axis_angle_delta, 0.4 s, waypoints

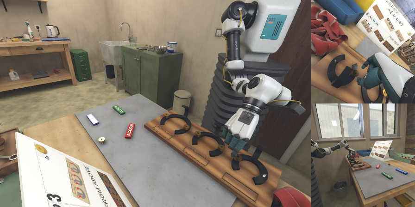R 555 -259 76, 0 0 -100, 77 -64 0, 19, tips 15 23 124, 15 71 125, 6 43 74, -10 40 66, -21 39 59. Base. Camera 928 -525 447, -87 -4 -50, -7 100 5

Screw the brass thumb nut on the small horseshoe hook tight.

position: 0.2 0.5 -0.1; rotation: 0.00 0.00 1.00 32.5; gripper: 1.9; thumb: 0.0 0.0 0.0; index: 0.0 0.0 0.0; middle: 0.0 0.0 0.0; ring: 0.0 0.0 0.0; little: 0.0 0.0 0.0
base: 0.0 0.0 0.0
